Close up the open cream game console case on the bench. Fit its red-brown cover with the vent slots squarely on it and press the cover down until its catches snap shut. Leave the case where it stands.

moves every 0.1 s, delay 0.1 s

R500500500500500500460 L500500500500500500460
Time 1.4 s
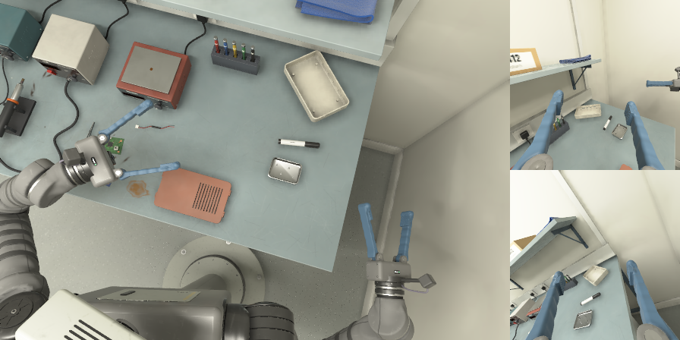C578 R581710275507507600590543491124e532764170 L454674310590507542539528412124e337728276

R498500500499499501460 L500502501500500500460
R495500500497497501460 L499504502499500501460
R489498499493493502500 L498510504498500502500
R481496497489489503500 L498516506496499504460
R474494496485486504460 L497521508496499504460
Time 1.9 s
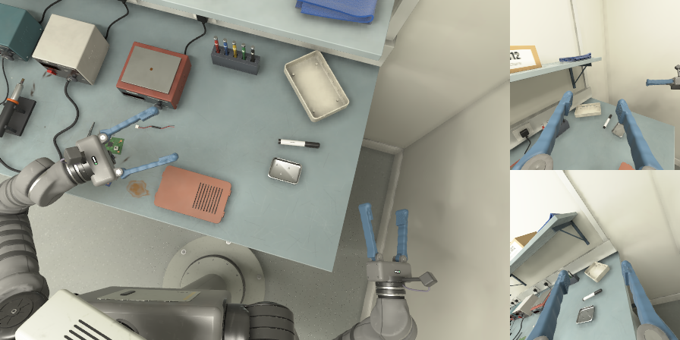C578 R579710275501512599589544493092e535763168 L454676311590509542539527412084e336728275

R470494496483485504460 L497523508495499505460
R469494499482485505460 L497524508495499505460
R469494502482485505460 L497524507495499505460
R469495505483485506474 L496525507495499505460
R469496508483485506500 L496525507495499505460
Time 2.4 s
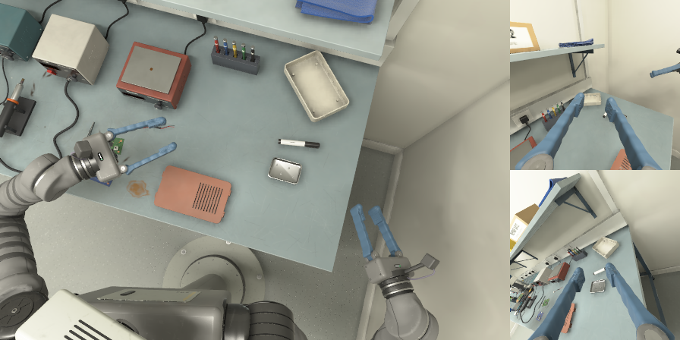C578 R564707274476539589586551501040e561744163 L453687314588519543538523411044e333729272

R469498512483486507500 L496525507495499505460
R469498515483486507500 L497525506495499505460
R470499517483486508500 L496525505495499505477
R470500519484485509500 L497525505495499505500
R469502521484486509500 L497525504495499505500
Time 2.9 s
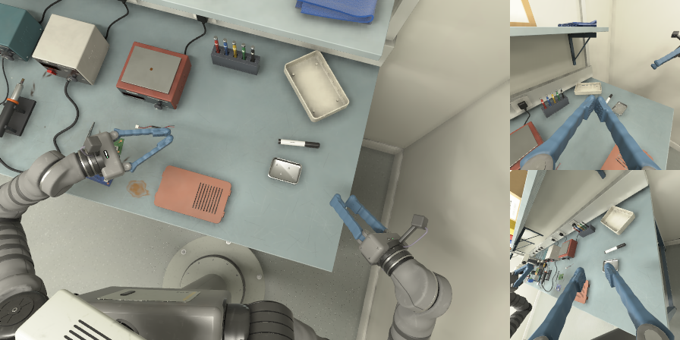C578 R551707281453555569579561505040e581727174 L451698317586529542538519410000e331729270

R468503522484486509500 L497525504495499505500
R466504522485486509500 L496526503495499506500
R464507521485486510500 L496527503494498506500
R462510520486486511500 L496529502494498506500
R459513518486486513500 L496530502494498506500
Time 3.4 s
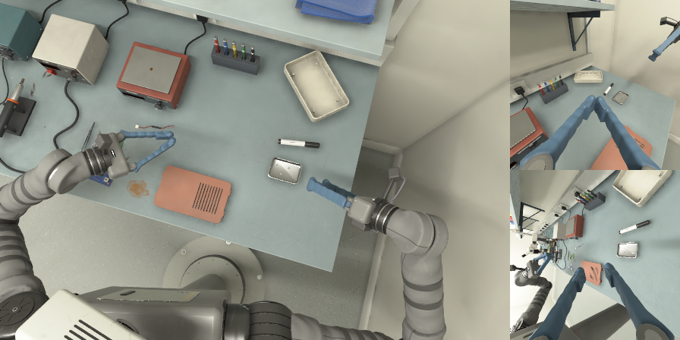C578 R535709290432561542568573505040e593711192 L450710318582539541539515409000e329729268

R456515515487487514500 L496531501494498506500
R454518511489489516500 L496532500494498507500
R451521506490492519500 L496533499493498507500
R450524501492495521500 L496533498493498507500
R450525496492499522500e501496507 L496533497493498507500
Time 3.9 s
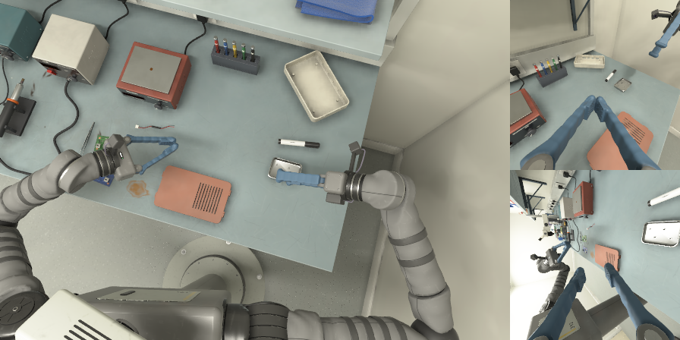C578 R517716294415549520550586501040e597701202 L448723318577550539540510409000e329730267

R450527492493503522500 L496533496493497508500
R451528488492506521500 L496533495493497508500
R450530485491509520500 L496532495493497508500
R449531482490510518500 L495532493494497507500
R448532479489511516500 L495531492494497507500
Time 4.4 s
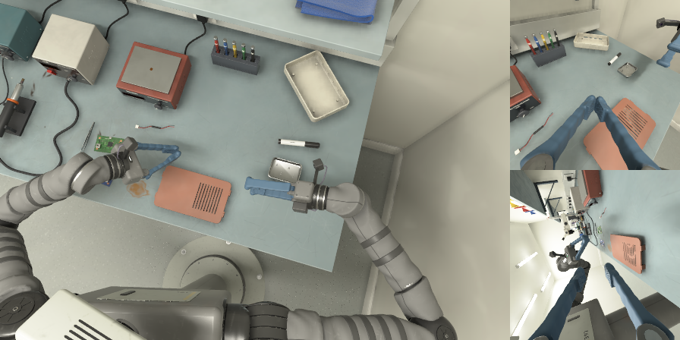C578 R493730289405521522518597484040e596705203 L446739316569563536543505410000e329731267

R446532478489510513500 L495530492494497508500
R445531477488508510500 L496528493494497508500
R444530476489505507500 L496528494494497507500
R445530475489503505500 L497527495494497507500
R450529473490502503500 L497525497494497506500
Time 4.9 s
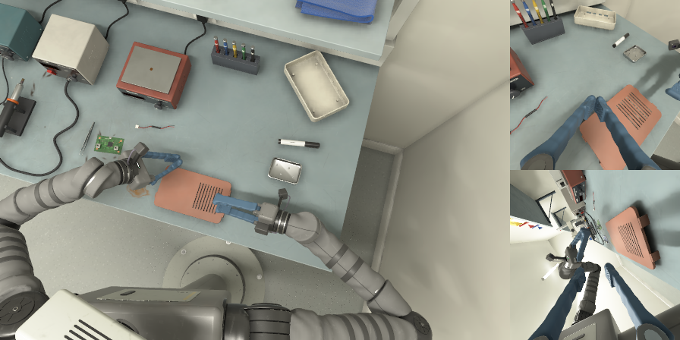C578 R472744280405512529502595467040e592719202 L444750313561572534547502412000e330732267

R458528472491501501500 L498523499495498506500
R470523474493501500500 L498519500496498505500
R481516479495500500500 L499514500
R491509487 L499507500499499502500
hold
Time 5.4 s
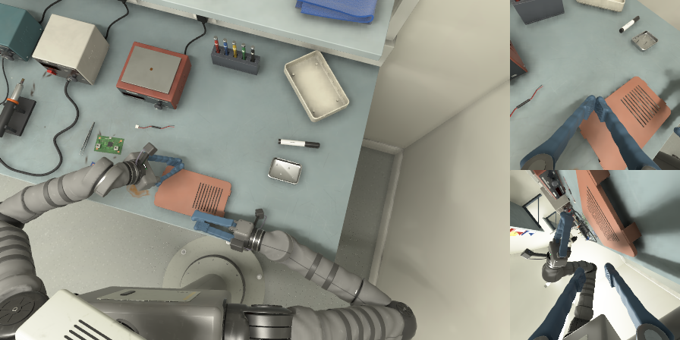C578 R457754270405513530499590457040e588729206 L444759313554578531549500413000e332733269

R499501498 L500501500
R500500500500500499500
R500500500
L500500500
hold
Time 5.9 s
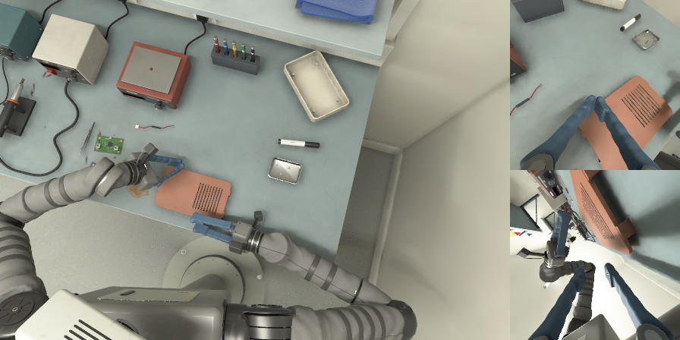C578 R457755269406514530500590456040e588728207 L444760313554579531549500413000e332733269

R499502500 L499506500
R497506501 L497514501
R496507502 L497520501
L498520501
L499517501
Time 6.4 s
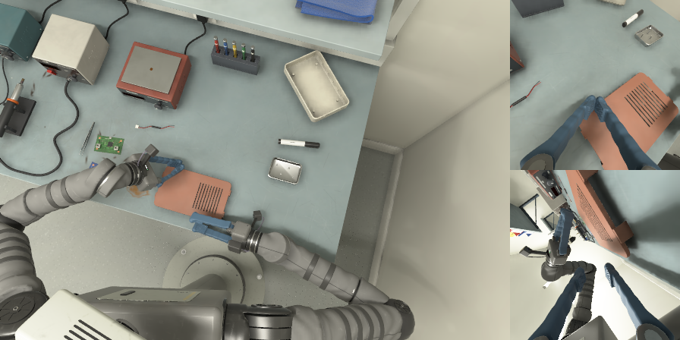C578 R456757269406514529500590456040e587730207 L443764313554579531549500413000e332734267

L500513502
L500510502
L501508502
L501508502
L501507502
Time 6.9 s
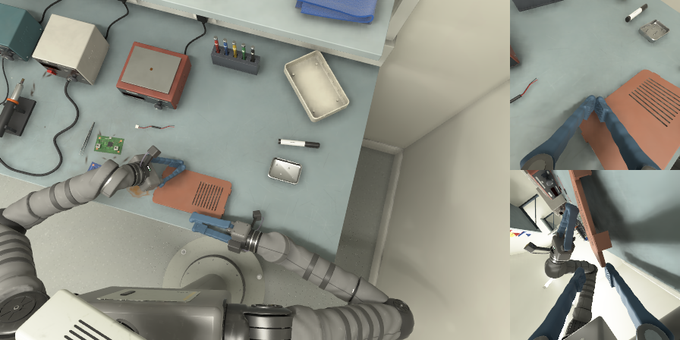C578 R456757269406514529500590456040e587730207 L443769314554578531549500413000e332737265

R503502504500502499500 L501506501
R506505511499506498500
R509509518499509496500
R510511522498510495500 L500505500
R511510521498510496500
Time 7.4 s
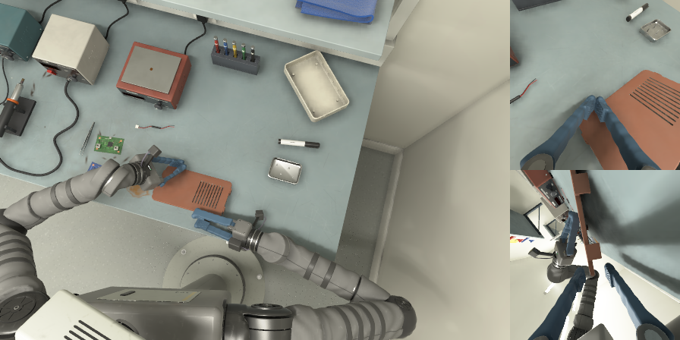C578 R458759274409518537500589455040e589727212 L443770315554578531549500413000e332737265

R510509517499509496500
R508507511499506497500
R505505508500504498500
hold
hold
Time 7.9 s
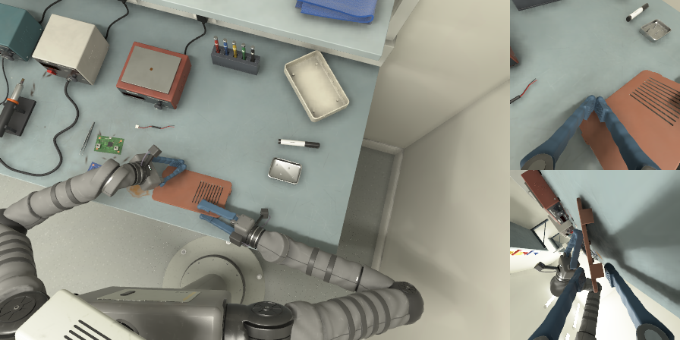C578 R461762279413522545499589454040e590722218 L443770315554578531549500413000e332737265

hold
R500500500500500500460
hold
hold
hold
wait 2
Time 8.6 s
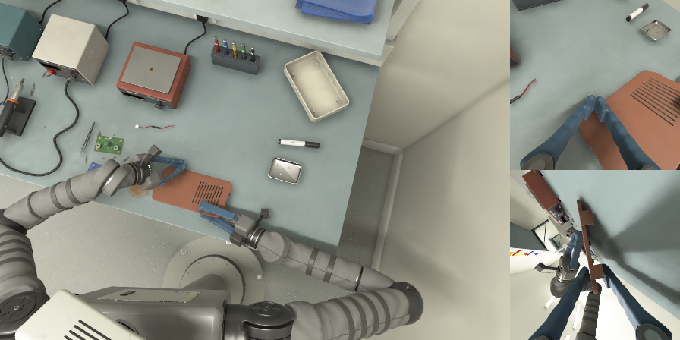C578 R461762279414522545499589455009e590722218 L443770315554578531549500413000e332737265

hold
hold
L500497503
L498487507
R501501500500501500500 L491471512
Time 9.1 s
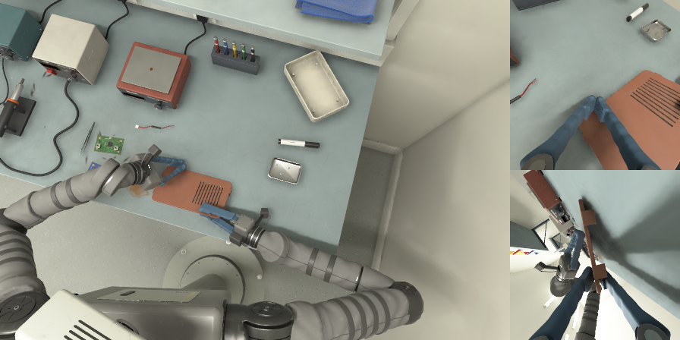C578 R461762280414522545499590456005e590722218 L443769316554579531549500413000e332736266

R501499500502501500500 L481458513
R501495500505501500500 L469453511
R501491501510502499500e499504491 L459456506499500500540
R502486504515503499500e498506488 L453461501499500500540
R505483507518505499500 L450465498500500500540
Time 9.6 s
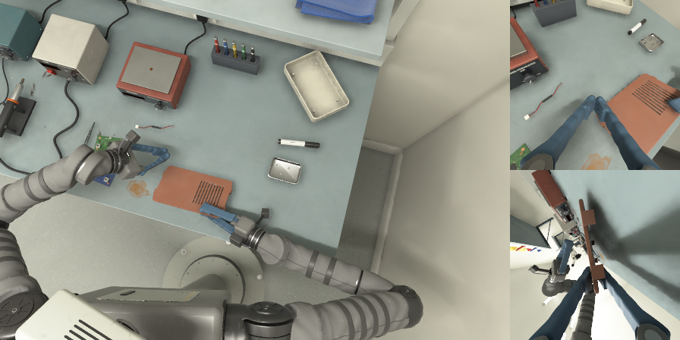C578 R462760280414519548499593462005e590723216 L431752320554579531550500413000e326726267

R509480511519508499500 L447470495500500500540
R514479516519511499500 L446474493500500500540
R522479524516515498500 L449479491500500500540
R529481532513517498500 L455483491500500500540
R535483539510519498500 L466489492499501500540
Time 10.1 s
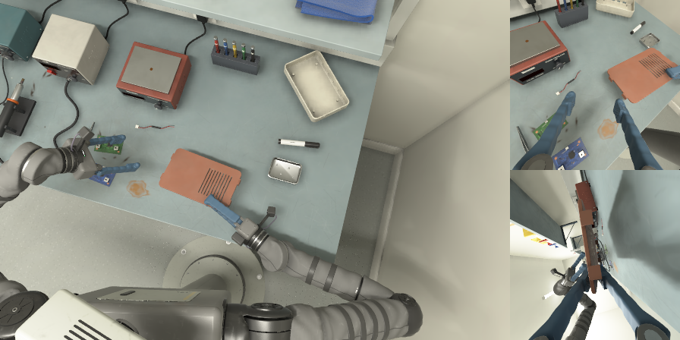C578 R469751288425505566498599490005e590724211 L407739316554578531550500413096e306711249

R540486544508520498500 L477494495499501500528
R543489546505520499500 L488497498
R544491547503518499500
R545493547502517499500
R545494548502516499500
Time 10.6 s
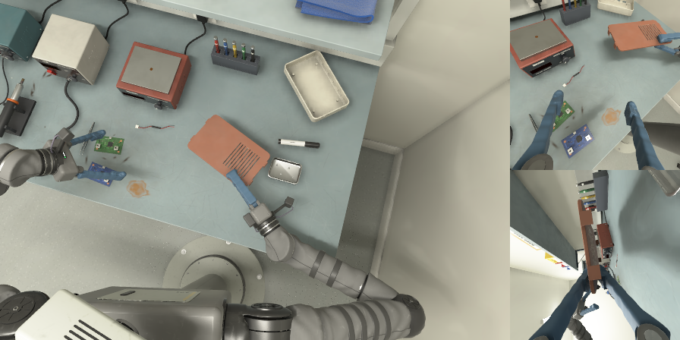C578 R487746308446501584499600498005e591722211 L401737315554579530549500413124e303706244

R545494547501515499500e500498510
R545495547501514500500e500498511
R545496548501513500500
R545497547501512500500
R544497547500511500500
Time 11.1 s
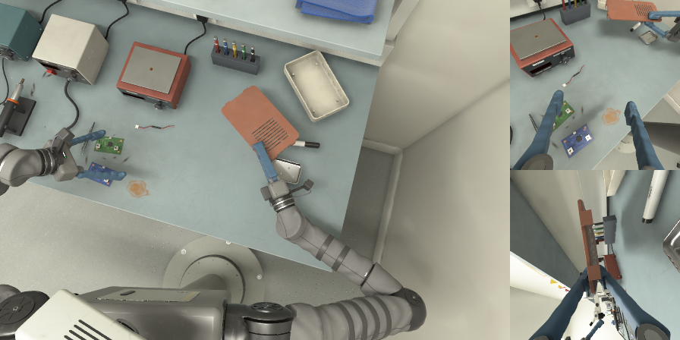C578 R507744329464500593500600500005e591722215 L401737315554579530549500413124e303706244

R544497547500511500500
R544498547500510500500
R543499546500509500500
R541500543500507500500
R538501540500506500500e496504515
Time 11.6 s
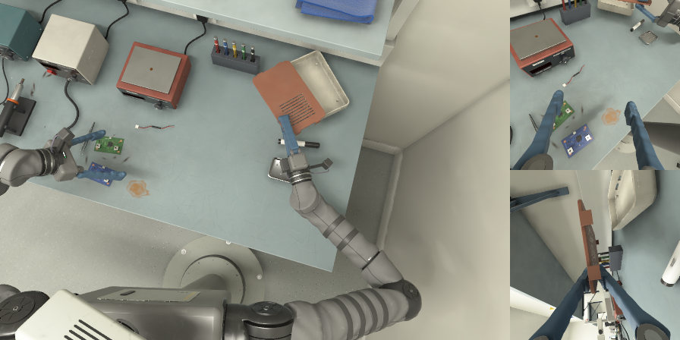C578 R525743350477500597500600500005e589724221 L401737315554579530549500413124e303706244

R532502533500505500500e496504514
R526503527e496504511
R518503518e496505508
R512503512e497504505
R506502506500501500500e498503503
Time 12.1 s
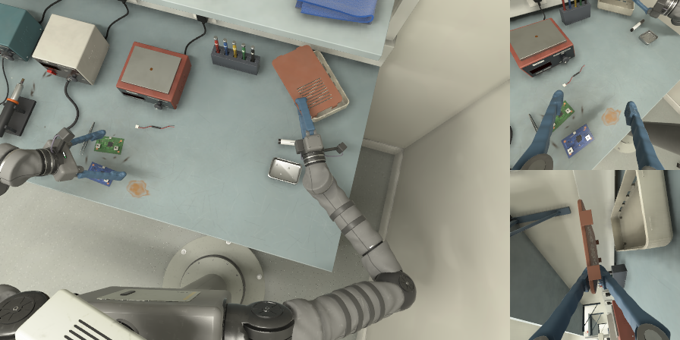C578 R536744360481500598500600500005e588725225 L401737315554579530549500413124e303706244

Re499502502
hold
hold
R499503501501501500500
R498506502
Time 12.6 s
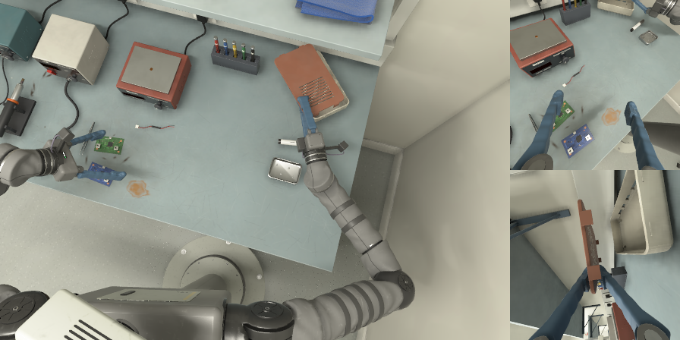C578 R537745362482500598500600499005e587726226 L401737315554579530549500413124e303706244

R497511504500502500500
R497514506499502499500
R498517506496502499500
R498517504494501499500
R499517502492500499500
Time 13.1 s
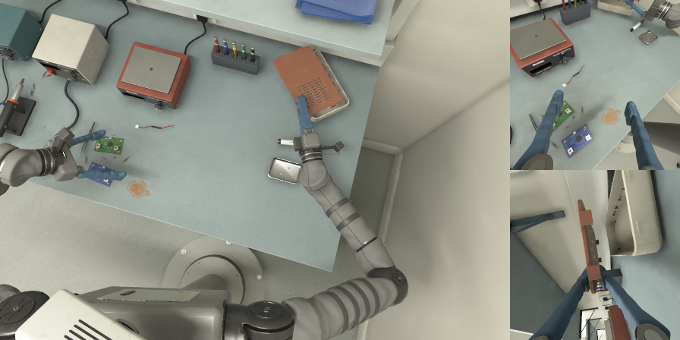C578 R536750364485503599500600497005e585729228 L401737315554579530549500413124e303706244

R500517500491500498500
R501517498490500498500
R501516496491500498500
R502514495491500499500
R501514495491500499500
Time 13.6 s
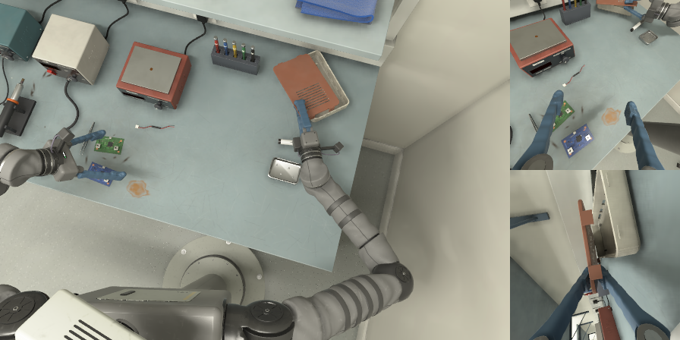C578 R536758363485517597503598483005e587724231 L401737315554579530549500413124e303706244

R501511497492500499500
R501510498493500499500
R501508499
R500505500
R500503500498500500500
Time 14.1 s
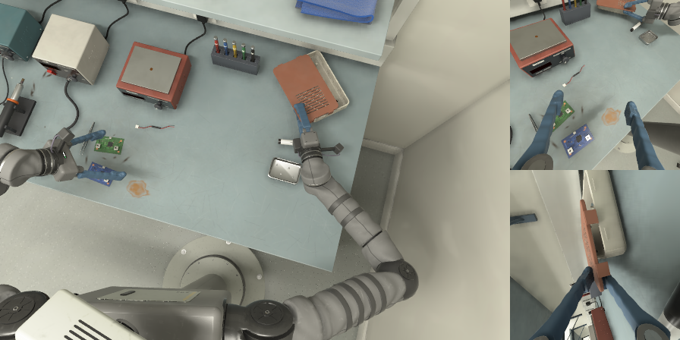C578 R536762362486525596504597475005e588721232 L401737315554579530549500413124e303706244

hold
R500501500
hold
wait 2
R500501500500499500538
hold
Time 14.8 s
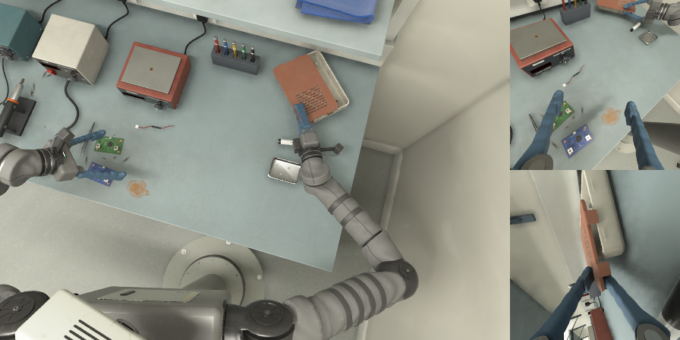C578 R536762362486526596504597475005e588721232 L401737315554579530549500413124e303706244

hold
hold
hold
hold
R499500500
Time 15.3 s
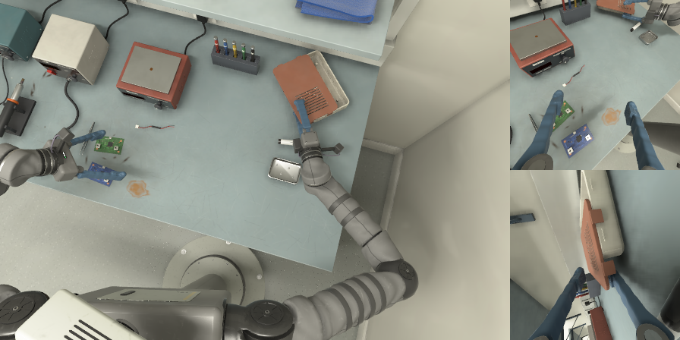C578 R536762362485526596504597475044e588721232 L401737315554579530549500413124e303706244

R493500498499501500500
R486501497498502501500
R475503497495507501500
R469505499492512502460
R469505502489516502460
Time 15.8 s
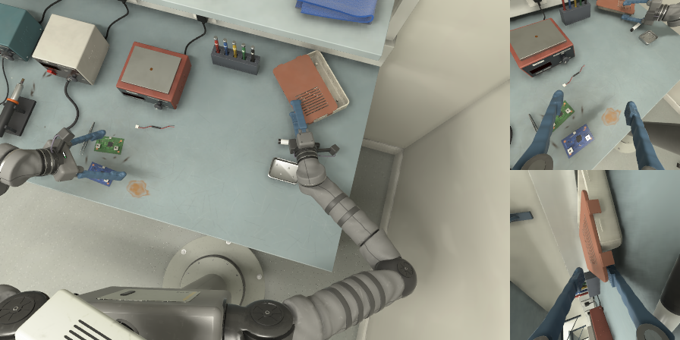C578 R532763361488528595502596472044e587722234 L401737315554579530549500413124e303706244

R474506504487517502460e474519536
R481505507486518501460e471518538
R486504509486518501480
R490503510487518502500
R493502511487518502500
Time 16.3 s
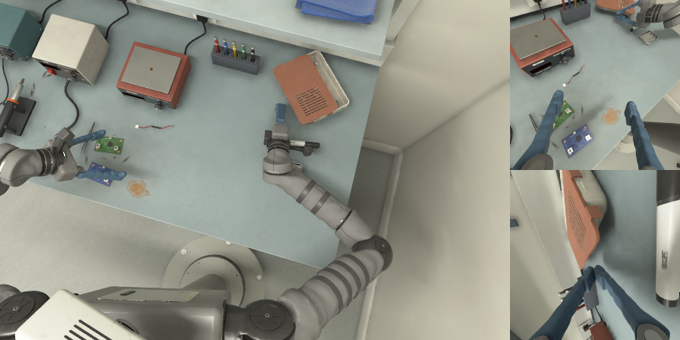C578 R521765364512546588489589455000e573732252 L401737315554579530549500413124e303706244

R496502511487519502500
R499502512487518501500
R504502511489516501500
R508501510491512501500
R513500508
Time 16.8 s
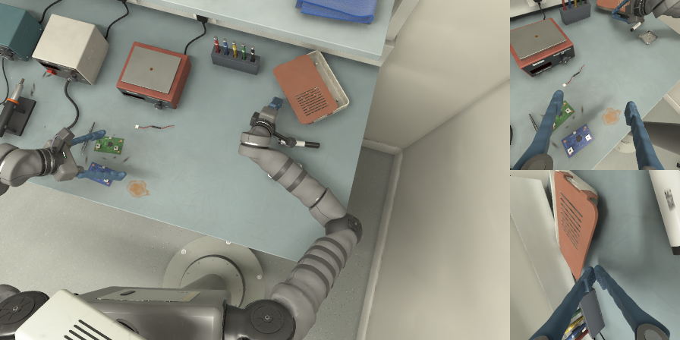C578 R520766369532562572474579444000e558736264 L401737315554579530549500413124e303706244

R515500508
R517500508499501500500
R517500508
R516499508
R515500507
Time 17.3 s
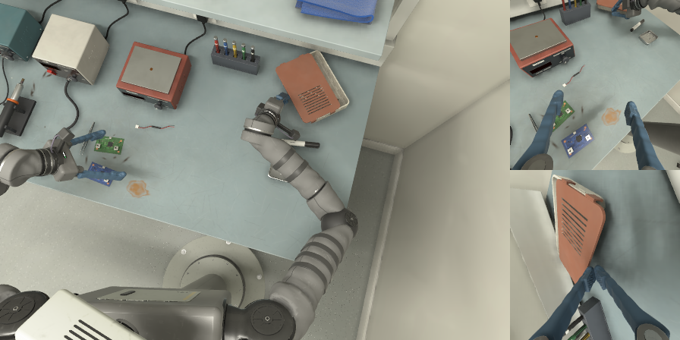C578 R527766373534564568471576442000e559734265 L401737315554579530549500413124e303706244

R513500506
R509500504
R506500502
hold
hold
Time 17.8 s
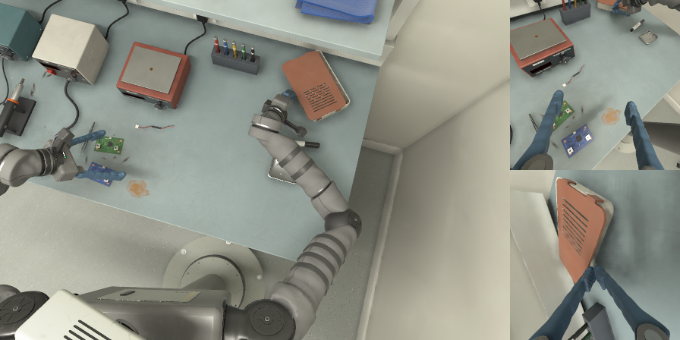C578 R531766374534564568471576442000e560733265 L401737315554579530549500413124e303706244

hold
R500501500
R499501499
R498504499
R499506499
R500506500
R501504501
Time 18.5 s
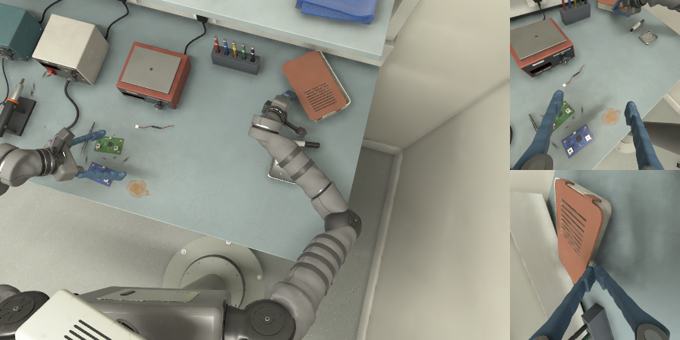C578 R531767374534564568471577442000e560734265 L401737315554579530549500413124e303706244

R502501501
R502499501
R502496500e503496501
R501494500e503495501
R502493500
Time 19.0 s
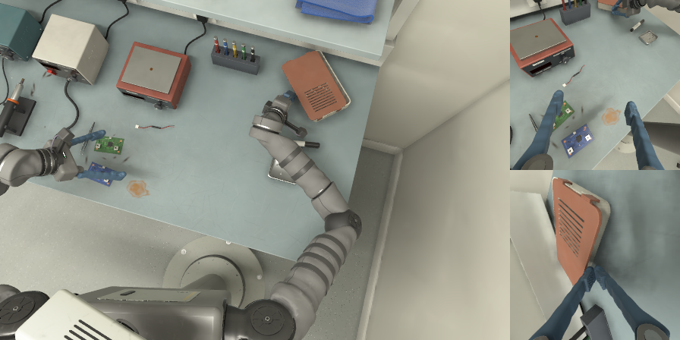C578 R531768374534564568471576442000e560734265 L401737315554579530549500413124e303706244

R502494500
R503497500
R504498500
R504500501
R504501501
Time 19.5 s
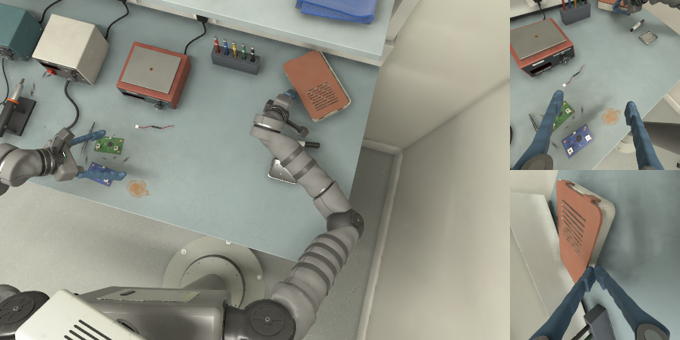C578 R532765374534564568471577442000e561732265 L401737315554579530549500413124e303706244

R503504501
R502507501
R500508500
R499507500
hold
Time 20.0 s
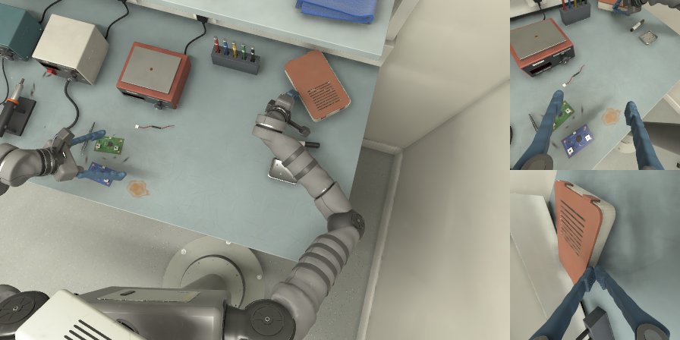C578 R533767375534564568471576442000e562732264 L401737315554579530549500413124e303706244

hold
hold
R500497499
R500495500
R501494500
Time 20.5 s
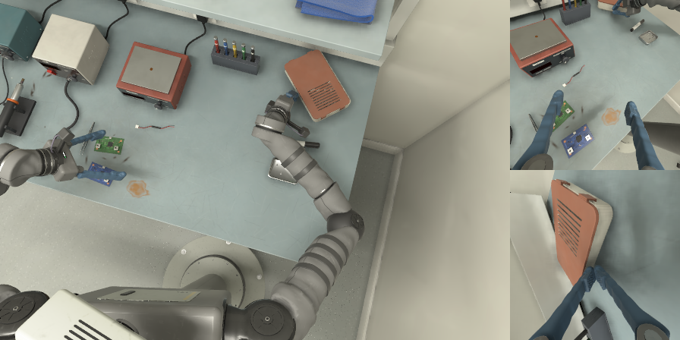C578 R533768374534564568471577442000e561733264 L401737315554579530549500413124e303706244

R502495501
R503497502
R504499502
R503500502
R503500501
